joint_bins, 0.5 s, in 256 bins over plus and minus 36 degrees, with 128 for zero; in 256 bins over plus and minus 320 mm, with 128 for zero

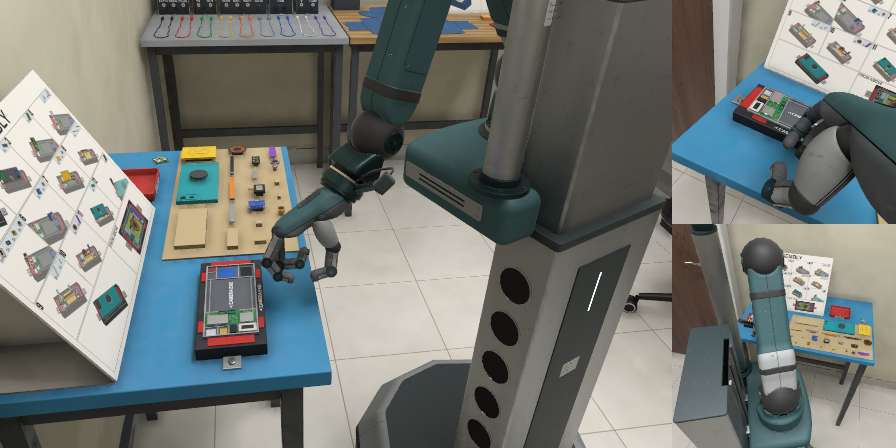R joints -93 25 137 -25 36, 4 466 43, -36 17 -92, 43 90 0, 10, tips 17 29 106, 18 65 107, 6 43 74. Torso joints 600. Base. Camera -558 782 542, 71 -47 -53, -53 -85 3

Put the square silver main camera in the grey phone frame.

128 128 128 128 128 29 128 128 128 128 128 128 128 128 128 128 128 128 85
